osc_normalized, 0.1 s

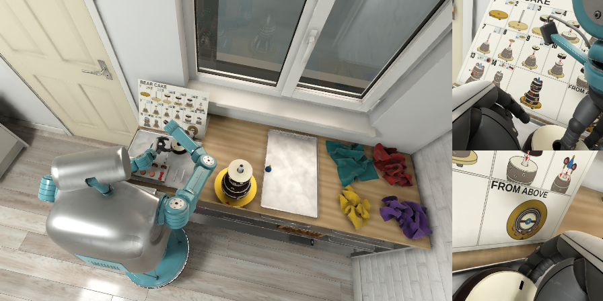R 576 -112 26, -14 17 -98, 60 -77 -22, 37, tips 16 21 124, 24 73 125, 6 73 125. L 520 -37 69, 49 -63 -60, -79 -62 0, 40, tips 15 -10 124, 15 -84 125, 6 -44 74. Base. Camera -124 -408 1263, 49 3 -87, 18 -98 7

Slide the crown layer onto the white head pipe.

[0.001, -0.003, 0.006, 0.047, 0.041, 0.000, 0.55, 0.000, 0.000, 0.000, 0.000, 0.000, 0.000, 0.000, 0.000, 0.000, 0.000, 0.000, 0.000, 0.000, 0.000, 0.000, 0.17, 0.000, 0.000, 0.000, 0.000, 0.000, 0.000, 0.000, 0.000, 0.000, 0.000, 0.000, 0.000]
